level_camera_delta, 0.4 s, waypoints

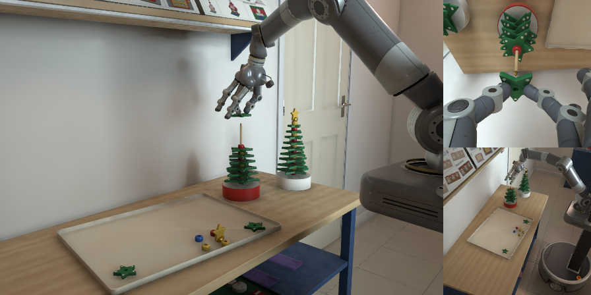R 80 132 1408, -23 93 30, -79 0 -61, 17, tips 0 -21 176, 30 95 176, 0 20 179, -30 94 176. Base. Camera 482, 0 20 98, 100 1 0

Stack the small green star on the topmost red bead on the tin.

R500540501500500500486t500521491i500500500m500468484r500500500 B500500500
